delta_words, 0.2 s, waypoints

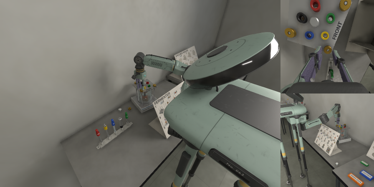R -21 610 870, 0 100 0, 76 0 -65, 32. Base. Camera 862, -3 61 79, 100 4 0

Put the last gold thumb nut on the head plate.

R left 19 up 15 near 2 ccw 7 open 10 B500500500
